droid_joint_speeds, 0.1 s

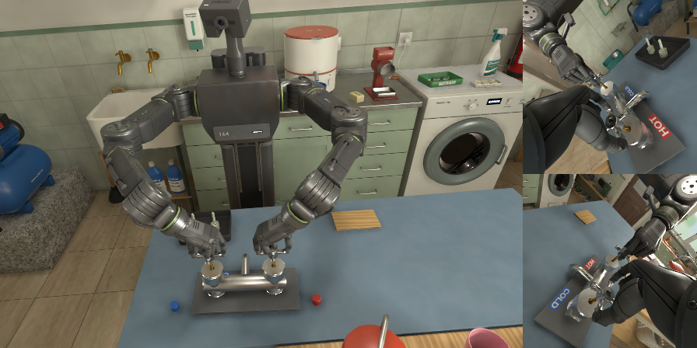R joints 94 23 -94 56 126 -70 -62, 619 -75 156, 0 0 -100, 2 100 0, 37, tips 13 6 105, 13 74 106, 5 38 53, -8 35 47, -18 35 43. L joints 94 22 -94 54 127 -71 -65, 618 75 155, 0 0 -100, 1 100 0, 38, tips 12 -5 104, 13 -72 105, 5 -38 52, -8 -36 47, -19 -35 43. Torso joints 679. Base. Camera 1136 67 735, -82 -1 -57, 3 100 -6

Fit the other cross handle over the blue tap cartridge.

[-0.04, 0.00, -0.01, -0.02, -0.01, 0.03, -0.04, 0.74, 0.000, 0.000, 0.000, 0.000, 0.000, 0.000, 0.000, 0.000, 0.000, 0.000, 0.000, 0.000, 0.000, 0.000, 0.000, -0.03, -0.01, -0.03, -0.01, 0.01, 0.03, -0.02, 0.72, 0.000, 0.000, 0.000, 0.000, 0.000, 0.000, 0.000, 0.000, 0.000, 0.000, 0.000, 0.000, 0.000, 0.000, 0.000, 0.006, 0.000, 0.000, 0.00]
